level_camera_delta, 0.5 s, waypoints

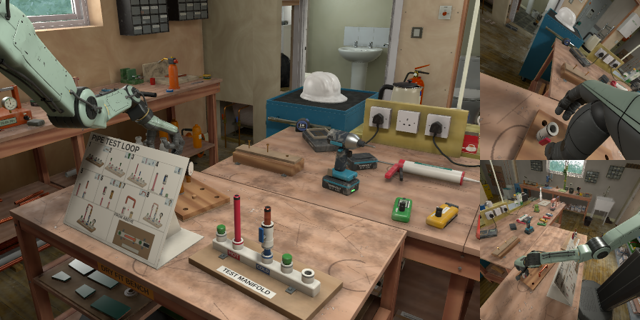R -282 540 1428, 0 100 0, 82 0 57, 56, tips 19 18 149, 31 94 150, 8 94 150, -13 48 79. Base. Camera 1516, -1 37 93, 100 2 0

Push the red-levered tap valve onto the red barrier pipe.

R501525500500501500488t500507500i500495500m500495500r500500500 B500500500
